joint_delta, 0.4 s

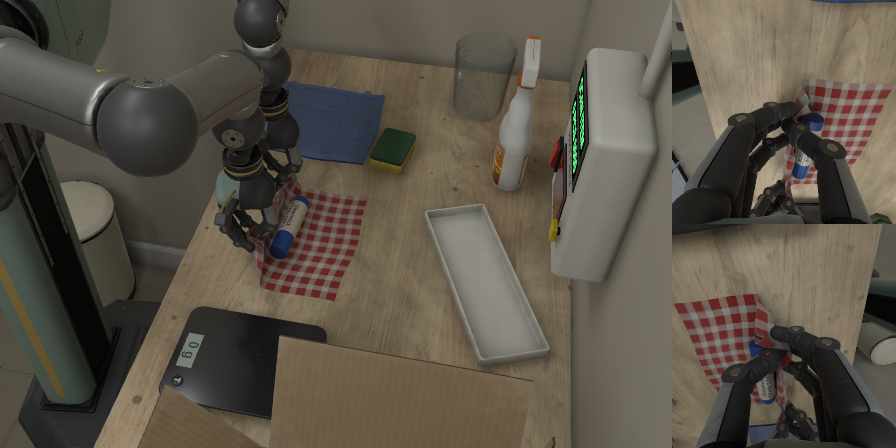R joints 106 38 -121 130 -66 -3 8, 391 -175 61, 0 0 -100, -98 18 0, 0, tips 0 -5 144, 23 -5 142, 0 11 148, -23 0 145. L joints 102 4 -113 107 -65 5 2, 414 -31 60, 1 0 -100, 98 -17 1, 0, tips 0 6 145, 23 5 143, 0 -11 149, -23 1 146. Torso joints 808. Base. Camera 585 -1013 966, -5 69 -72, 100 7 0

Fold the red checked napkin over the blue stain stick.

R503503504425496536431500t500518490i500500500m500484493r500492496 L503488493412499541430501t500480489i500500500m500518493r500508496 B500500500
